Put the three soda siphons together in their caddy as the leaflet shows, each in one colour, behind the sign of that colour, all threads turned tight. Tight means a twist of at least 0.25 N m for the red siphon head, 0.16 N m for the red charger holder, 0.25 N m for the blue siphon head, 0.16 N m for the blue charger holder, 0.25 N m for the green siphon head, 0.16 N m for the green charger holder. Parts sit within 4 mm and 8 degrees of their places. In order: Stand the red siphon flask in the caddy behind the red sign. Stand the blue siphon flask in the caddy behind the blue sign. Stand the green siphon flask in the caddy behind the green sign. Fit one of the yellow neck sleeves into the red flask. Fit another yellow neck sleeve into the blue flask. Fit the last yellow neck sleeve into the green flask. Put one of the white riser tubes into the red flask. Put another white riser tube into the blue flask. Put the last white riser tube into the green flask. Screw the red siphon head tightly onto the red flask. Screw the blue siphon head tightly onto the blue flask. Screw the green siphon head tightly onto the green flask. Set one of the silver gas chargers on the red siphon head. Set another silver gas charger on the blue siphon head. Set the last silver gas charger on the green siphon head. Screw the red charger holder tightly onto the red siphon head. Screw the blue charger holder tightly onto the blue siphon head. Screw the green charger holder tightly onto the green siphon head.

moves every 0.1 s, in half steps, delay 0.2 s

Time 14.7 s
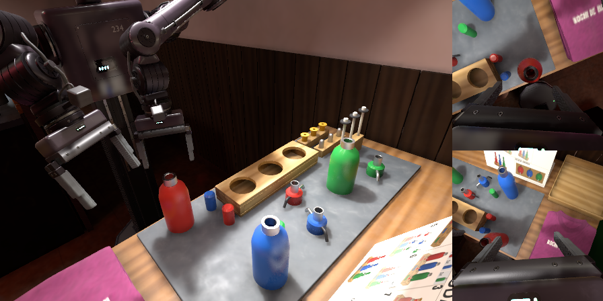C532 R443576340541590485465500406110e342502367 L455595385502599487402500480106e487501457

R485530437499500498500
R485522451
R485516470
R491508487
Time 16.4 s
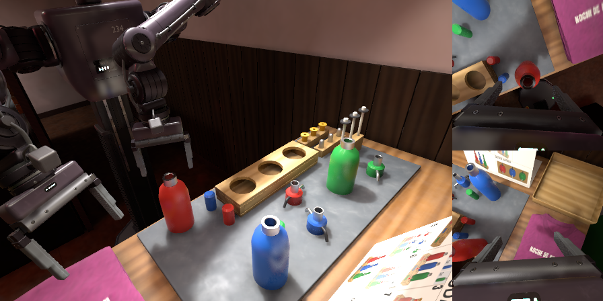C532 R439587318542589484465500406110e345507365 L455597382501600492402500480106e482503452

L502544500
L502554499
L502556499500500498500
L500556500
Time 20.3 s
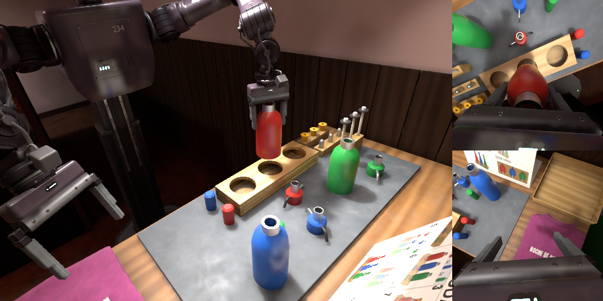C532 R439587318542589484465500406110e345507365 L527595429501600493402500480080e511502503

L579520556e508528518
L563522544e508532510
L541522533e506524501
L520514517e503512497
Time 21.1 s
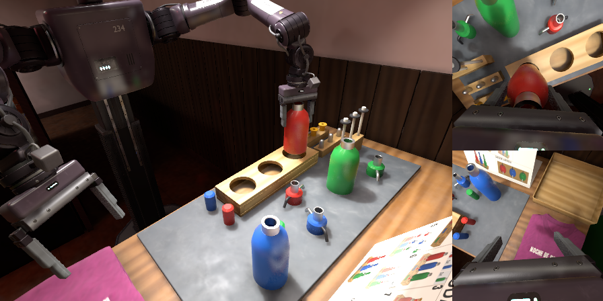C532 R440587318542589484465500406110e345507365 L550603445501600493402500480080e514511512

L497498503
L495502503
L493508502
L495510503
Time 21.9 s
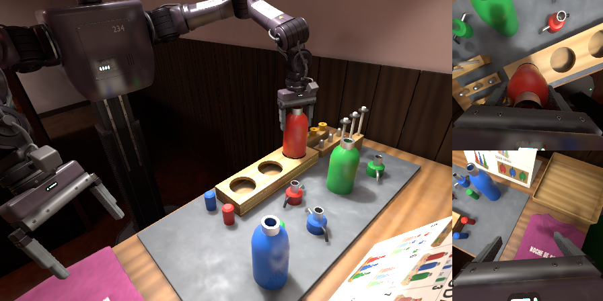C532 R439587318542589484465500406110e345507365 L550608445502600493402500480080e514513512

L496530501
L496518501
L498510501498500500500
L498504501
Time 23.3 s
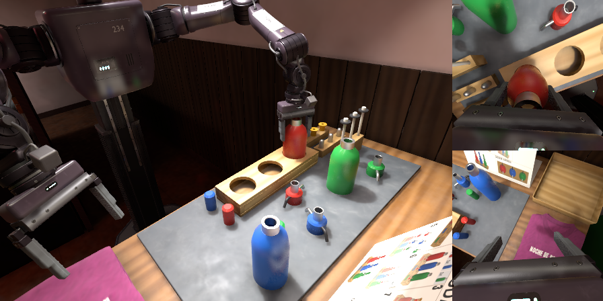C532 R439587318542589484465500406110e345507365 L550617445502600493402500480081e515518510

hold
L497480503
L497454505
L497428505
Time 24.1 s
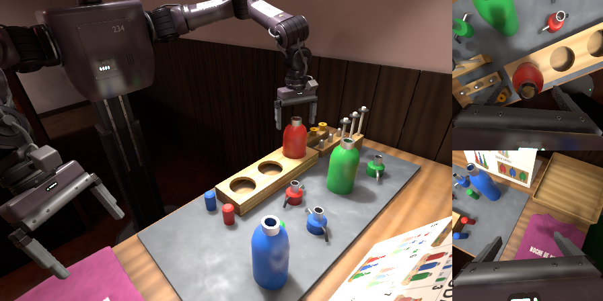C532 R439587318542589484465500406110e345507365 L550603446502600493402500480107e514513514

L464478427480496497500e499492485
L455488407481496495500e501496469
L450492399481496495500e503504462
L450500401483496496500e503508453
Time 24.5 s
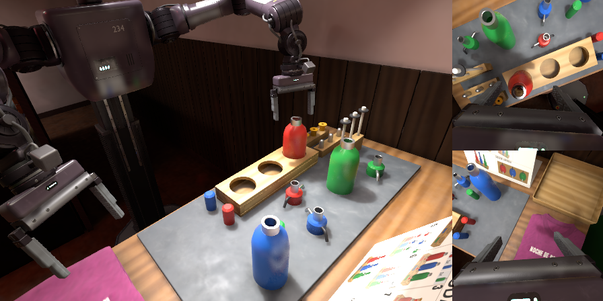C532 R439586318542589484465500406110e345507365 L545593436504598481403500477107e513511517

L451502404484496496500e501506445
L451504404484498496500e498506440
L453506404483498496500
L453508404484498496500
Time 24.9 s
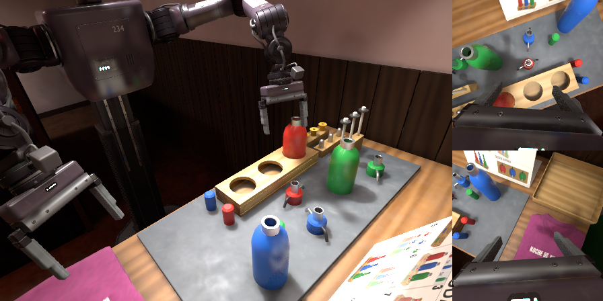C532 R439587318542589484465500406110e345507365 L535593414508595469403500474107e514511507

L455506405484498496500
L456508403483496494500
L455510405483496494500
L455512405483498496500
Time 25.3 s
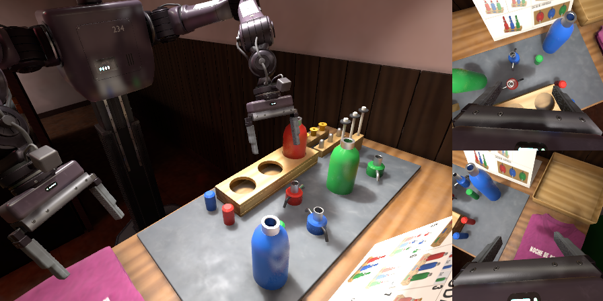C532 R439587318542589484465500406110e345507365 L525595391512590458404500473107e512514494

L459512406483498496500e471520423
L463516407483496494500
L466518409481496493500
L475518426481496493500
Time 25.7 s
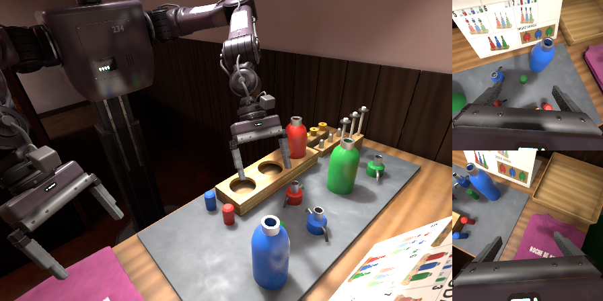C532 R439587318542589484465500406110e345507365 L515598369516584448404500470107e508518478

L490516448481496493500
L498510475487498495500
L503502497
hold
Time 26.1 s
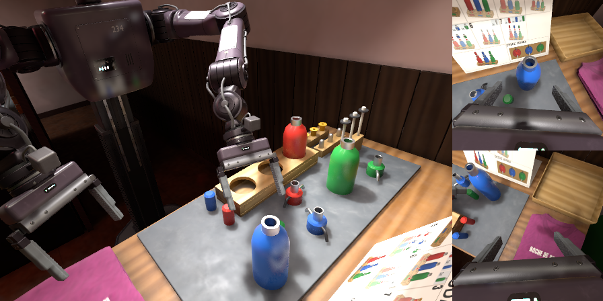C532 R439587318542589484465500406110e345507365 L509602352521575437405500467107e502525467

hold
L504512491
L507526479
L511536472
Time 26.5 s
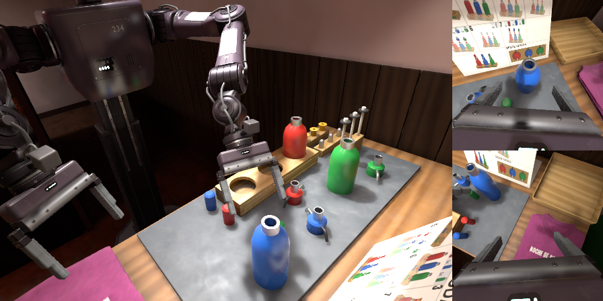C532 R439587318542589484465500406110e345507365 L510603351523573436406500467107e502525467

L512540468
L512540466
L512538468
L511532474
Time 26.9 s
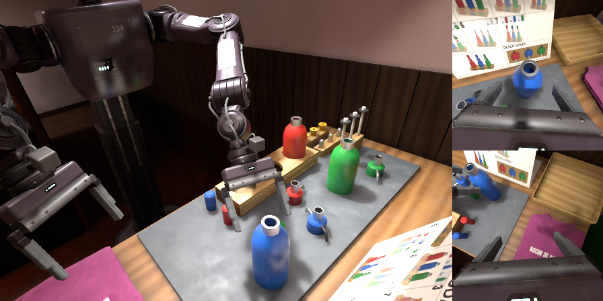C532 R439587318542589484465500406110e345507365 L512611344522574436406500467107e496532460

L509524482
L504512493
hold
hold
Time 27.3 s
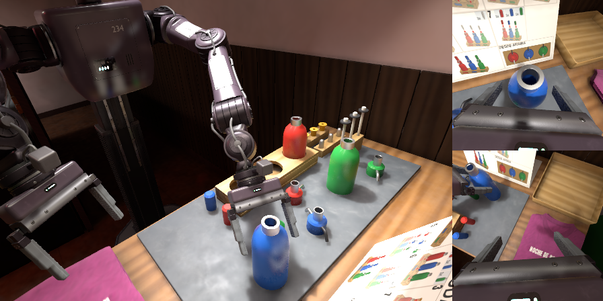C532 R439587318542589484465500406110e345507365 L515619337522574436406500467107e486539452

L501496506500500500464
hold
hold
hold
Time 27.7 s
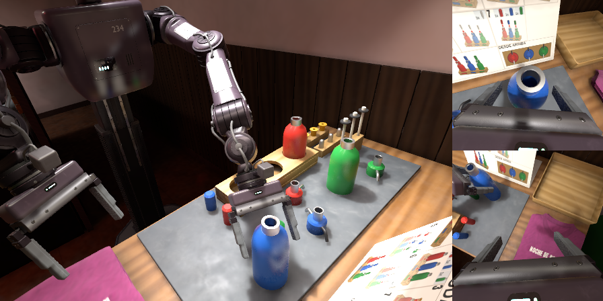C532 R439587318542589484465500406110e345507365 L515619336522573436406500467107e485540451

hold
hold
L498494508
L498474508
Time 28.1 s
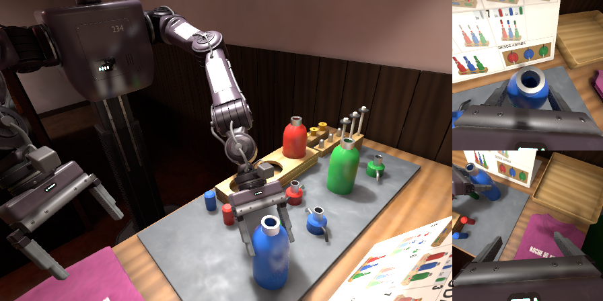C532 R439587318542589484465500406110e345507365 L515619336522574436405500467079e484540451

L501448513
L504420526
L505408547
L508416568
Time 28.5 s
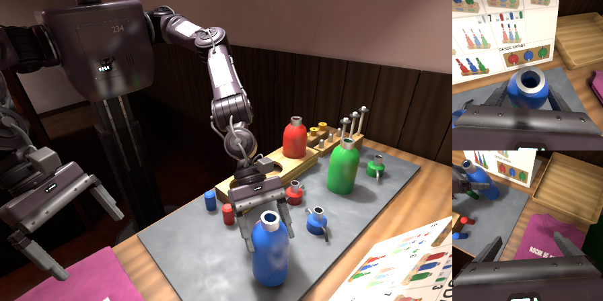C532 R439587318542589484465500406110e345507365 L515614337522574436406500467080e488536453

L510434585
L514454596
L515468600e547470586
L514480604
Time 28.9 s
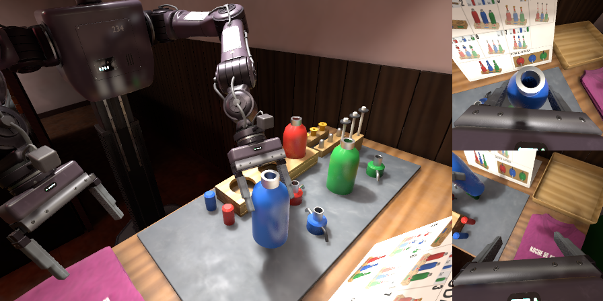C532 R439587318542589484465500406110e344507365 L516599348523574436406500467080e502524468

L513488606
L513494606
L515498607
L515504607
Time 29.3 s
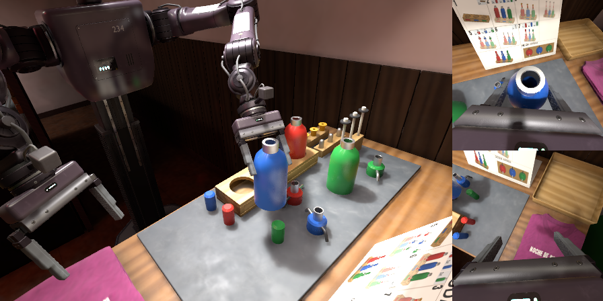C532 R439587318542589484465500406110e345507365 L519593372522573436406500467080e512518489

L515508607
L514510604
L514514604e492512593
L513520600e484514591
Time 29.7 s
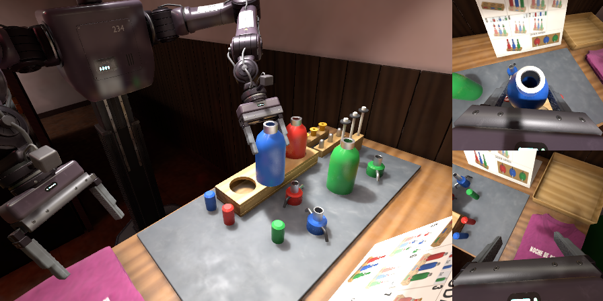C532 R439587318542589484465500406110e345507365 L523594396522574436406500467080e515519512

L511522591e480518582
L508526570e481516559
L504524544
L499514520
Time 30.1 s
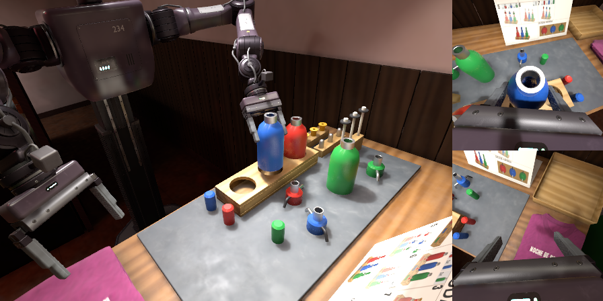C532 R439587318542589484465500406110e345507365 L526599417522573436406500467080e511523534

L499502506
hold
hold
L496494501498500500500
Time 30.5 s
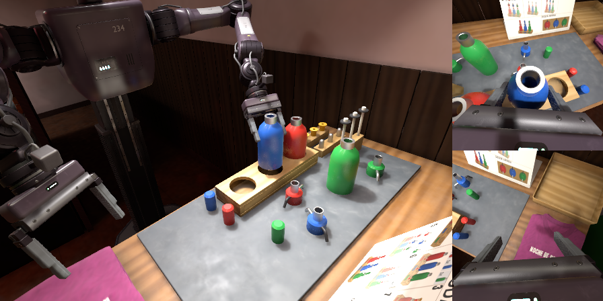C532 R440587318542589484465500406110e345507365 L527603423522574436405500467080e509524539

hold
L498498501
L498502500
L498508500
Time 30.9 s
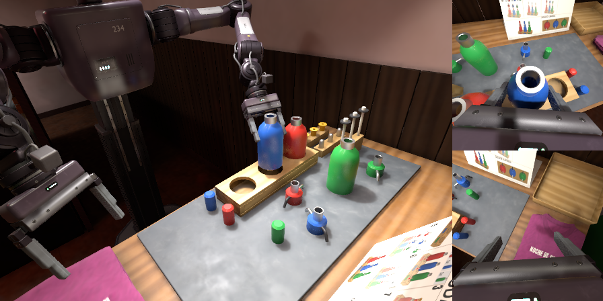C532 R439587318542589484465500406110e345507365 L526603423522573436405500467080e509525539

L498512501
L498516501
L500522502
L499528504
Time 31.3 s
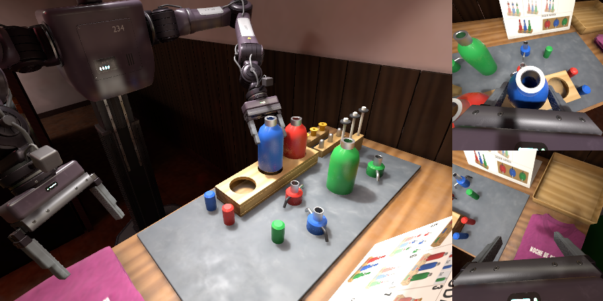C532 R439587318542589484465500406110e345507365 L526605423522573436405500467080e510525538

L497534503
L498530501
L498522501
L498512501
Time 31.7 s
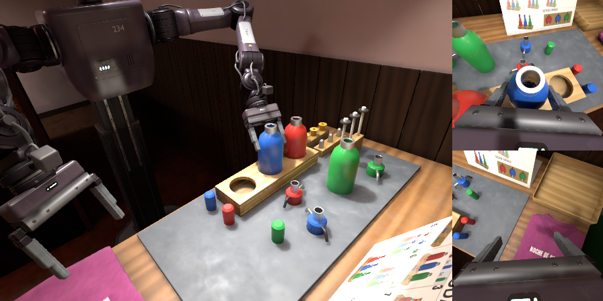C532 R439587318542589484465500406110e345507365 L527612423522573436405500467080e511527536

L497504503
L497500503
hold
hold
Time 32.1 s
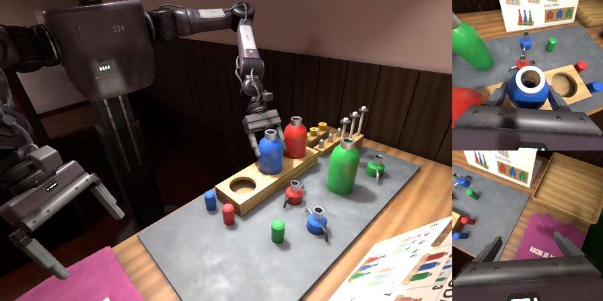C532 R439587318542589484465500406110e345507365 L527616423522573436405500467080e511528535

hold
L498500501500500500527
hold
hold
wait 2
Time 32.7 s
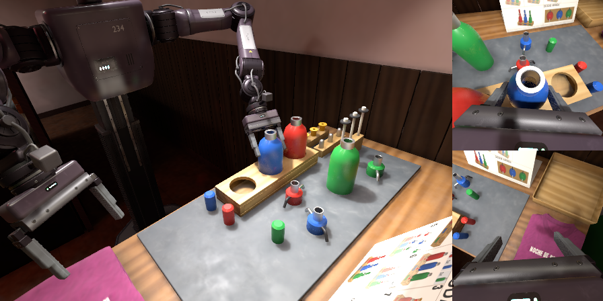C532 R439587318542589484465500406110e345507365 L527616423523573436405500467081e511528534

hold
L496490509
L490472524
L485450544
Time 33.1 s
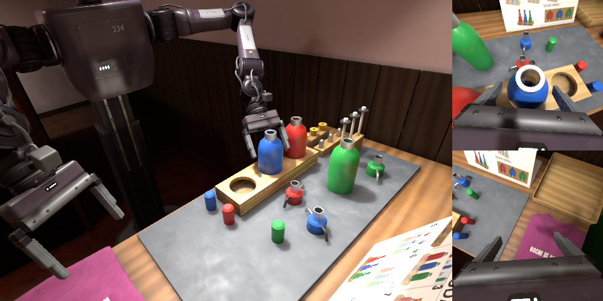C532 R439587318542589484465500406110e345507365 L526616423522573436405500467107e511528534

L479434559
L483430560501498502500
L494434548505492503500
L518440527509486504500
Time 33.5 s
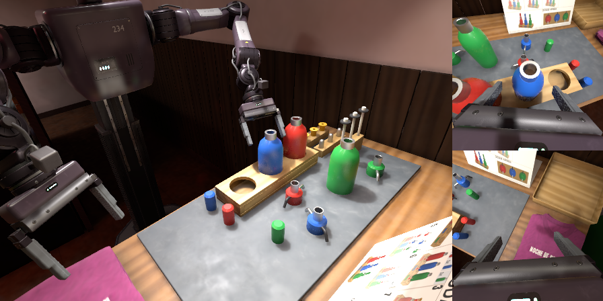C532 R439587318542589484465500406110e345507365 L524606431523573435406500467107e505527547

L549444504511482505500
L572452485513482505500
L585462471511482505500e538462427
L590474462509482504500e538460419
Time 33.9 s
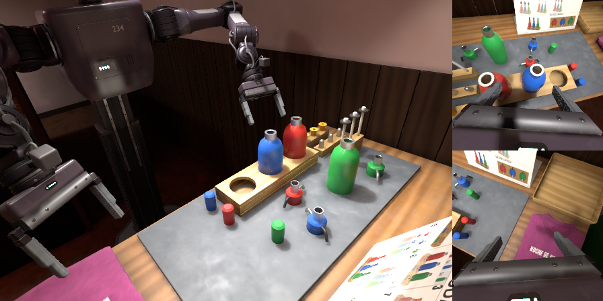C532 R439586318542589484465500406110e345507365 L528593438526577442409499458107e502526552

L592484461509482504500e537470408
L589500458511484507500e533478399
L589512456509484506500e526482395
L585528457507484504500e518488393
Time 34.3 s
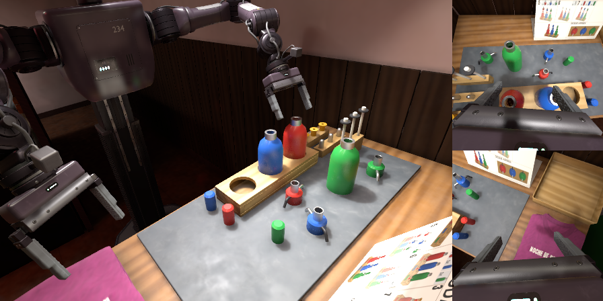C532 R440587318542589484465500406110e345507365 L548587430530583452416500446107e510519536

L574538456507484504500e512502392
L558544465507486504500e506514401
L537542476505490503500e501520420
L519530488504494501500e498516450
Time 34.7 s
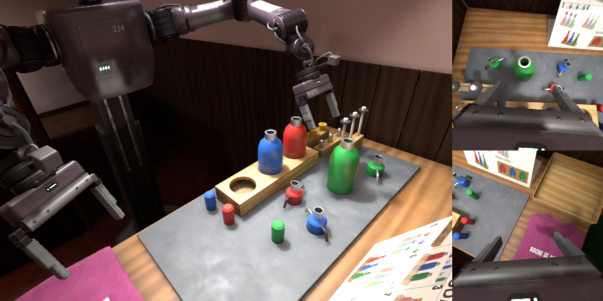C532 R440587318542589484465500406110e345507365 L567593420531587462423499436107e515517514

L505512497e498508473
Le499504487
hold
hold
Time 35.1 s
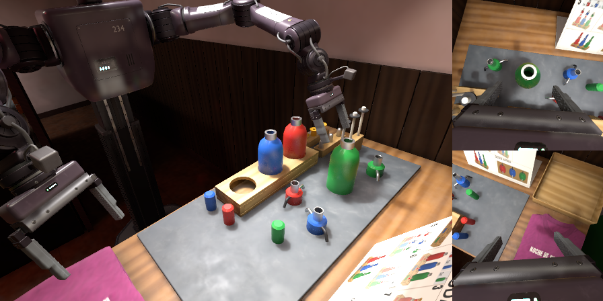C532 R439587318542589484465500406110e345507365 L573600416531589466426500433107e515519503

hold
hold
L496498499
hold
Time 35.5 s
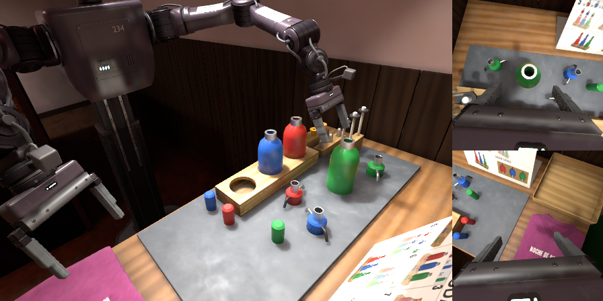C532 R439587318542589484465500406110e345507365 L573600416531589466426500433107e515519503

hold
hold
L503514497
L509532490
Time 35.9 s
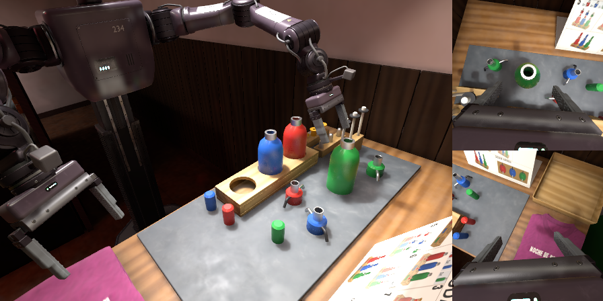C532 R439587318542589484465500406110e345507365 L573600416531589466426500433107e515519503

L512544484
L516548483
L515550481
L514546483
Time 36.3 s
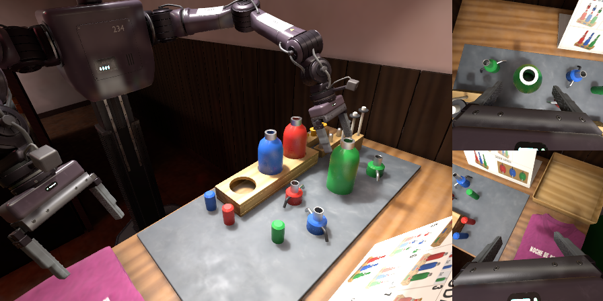C532 R439587318542589484465500406110e345507365 L575608413531589466426500433107e514522498

L512540486
L509530490
L503516497
hold
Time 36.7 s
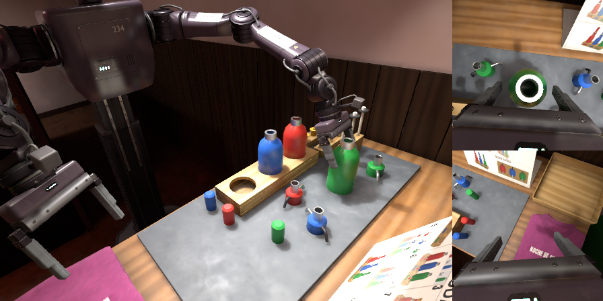C532 R439587318542589484465500406110e345507365 L579618409531589466426500433107e512529489

hold
L497496503500498500464
hold
L498498501
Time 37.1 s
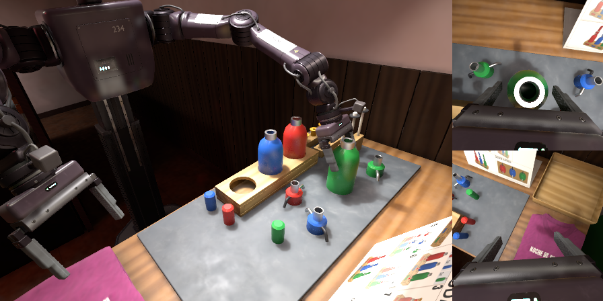C532 R439587318542589484465500406110e345507365 L579619408531589466426500433107e512531487

hold
hold
hold
L495494503
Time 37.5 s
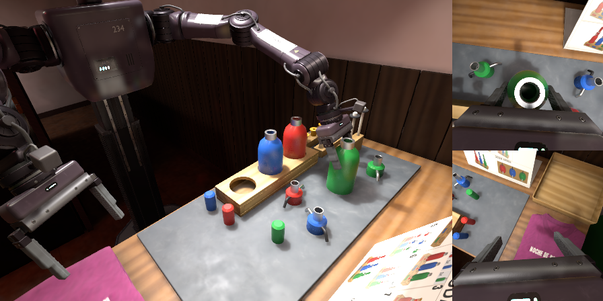C532 R439587318542589484465500406110e345507365 L580619408531589466427500432080e511531487

L495476503
L492454500
L479430493498500500500
L460420488
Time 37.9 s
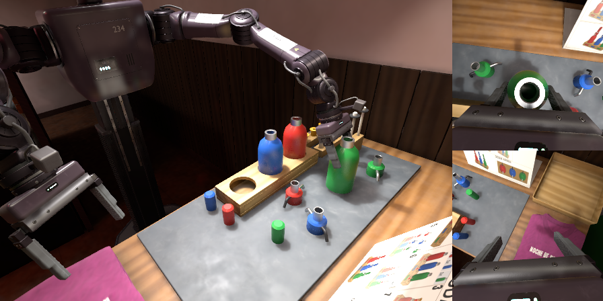C532 R440587318542589484465500406110e345507365 L579618408531589467427500432080e512530487

L440424483
L423440477e500468508
L414456475e498470501
L409468476
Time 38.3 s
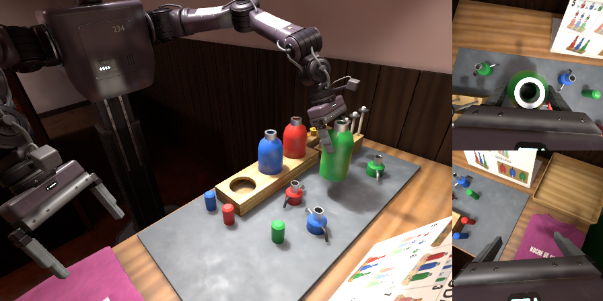C532 R439586318542589484465500406110e344507365 L570602405531589466427500432080e513522493

L408478480
L406482481
L402488487
L401490490
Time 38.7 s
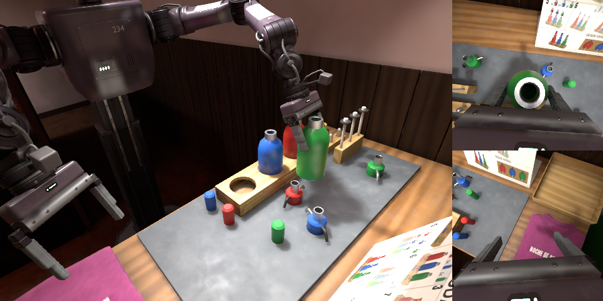C532 R439587318542589484465500406110e345507365 L550596399531589466427500432080e513516495

L402494497
L403498501
L403504509
L406508516e496498485
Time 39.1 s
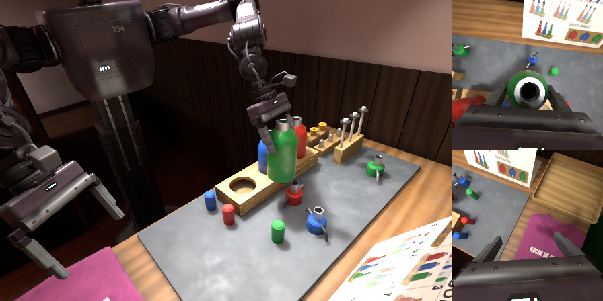C532 R439587318542589484465500406110e345507365 L528595397531589466427500432080e513515493

L412514524e496498485
L423520529
L447526524
L471528518
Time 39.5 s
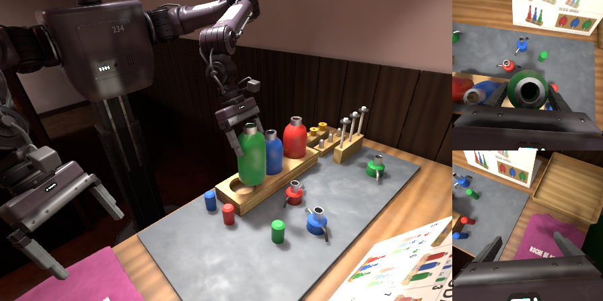C532 R439587318542589484465500406110e345507365 L508598400531589466427500432080e512515491

L489516512
hold
hold
hold
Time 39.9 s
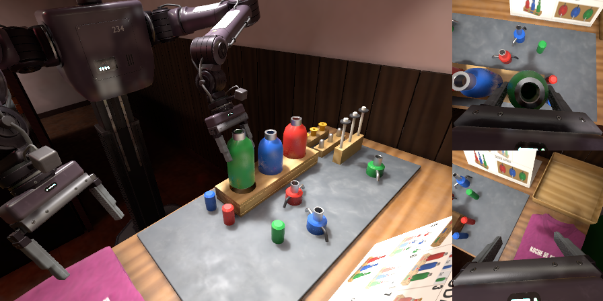C532 R439587318542589484465500406110e345507365 L502603403531589466427500432080e512517490

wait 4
L499500504
L500504502
L501510502
L499514504
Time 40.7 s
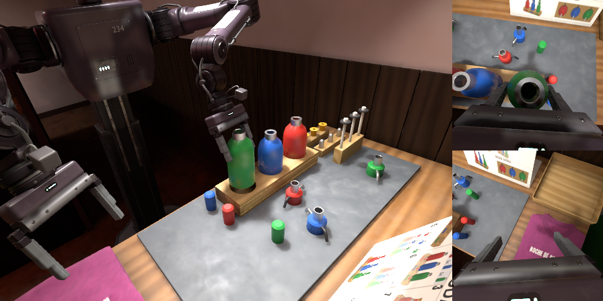C532 R439587318542589484465500406110e345507365 L502603403531589466427500432080e512518490

L499518504
L500524502
L499532504
L499534504
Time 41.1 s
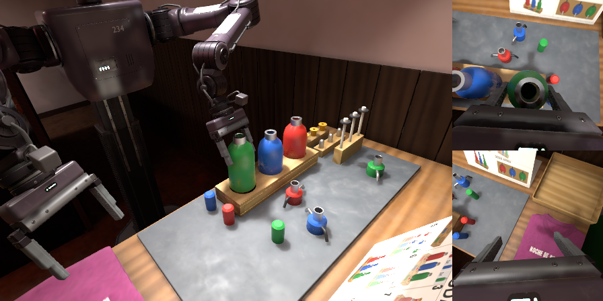C532 R439587318542589484465500406110e345507365 L503607403531589466426500432080e512519490

L497526503
L498518501
L500510502
L499504504
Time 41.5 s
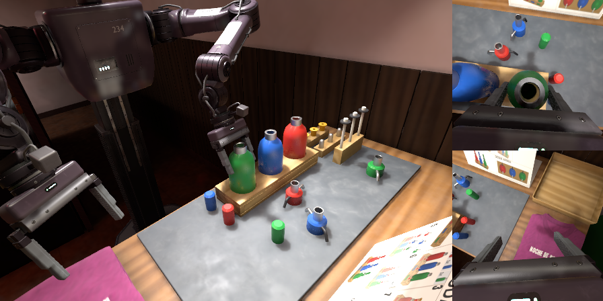C532 R439587318542589484465500406110e345507365 L503614403531589466426500432080e512523489

hold
hold
L499500504500500500526
hold
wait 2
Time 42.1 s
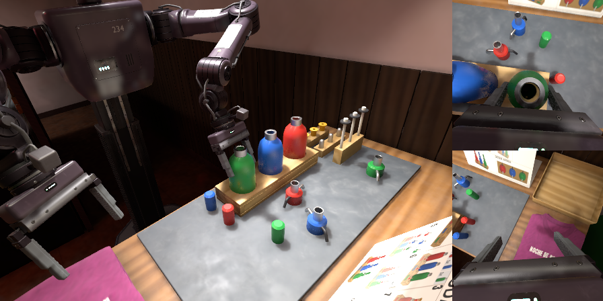C532 R439587318542589484465500406110e345507365 L503616403531589466427500432080e512524488

hold
hold
L494488507
L488468514
